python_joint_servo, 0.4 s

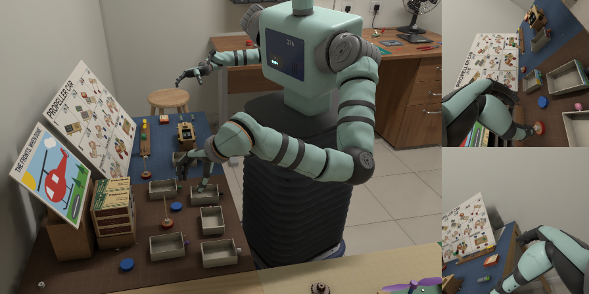R joints -45 24 37 121 133 -50 16, 244 -421 91, 55 78 -30, 80 -59 -5, 81, tips 13 -10 103, 18 89 104, 3 90 105. L joints 38 44 -12 100 95 -85 -27, 551 217 109, 36 1 -93, -24 97 -9, 46, tips 13 -10 105, 18 -68 105, 4 -69 105. Torso joints 227. Base. Camera 843 856 637, -43 -74 -52, -86 51 -1
right.servo_j([-0.781, 0.420, 0.638, 2.117, 2.322, -0.880, 0.282])
right.gripper.move(0.081)
right.move_thumb(0.013, -0.010, 0.103)
right.move_index(0.018, 0.089, 0.104)
right.move_middle(0.003, 0.090, 0.105)
left.servo_j([0.655, 0.767, -0.211, 1.747, 1.664, -1.492, -0.472])
left.gripper.move(0.046)
left.move_thumb(0.013, -0.010, 0.105)
left.move_index(0.018, -0.068, 0.105)
left.move_middle(0.004, -0.069, 0.105)
torso.move(0.227)
base.move(0.000, 0.000, 0.000)

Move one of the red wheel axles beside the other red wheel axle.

right.servo_j([-0.782, 0.421, 0.641, 2.119, 2.324, -0.880, 0.284])
left.servo_j([0.614, 0.649, -0.147, 1.602, 1.671, -1.412, -1.025])
left.move_thumb(0.012, -0.010, 0.104)
torso.move(0.226)
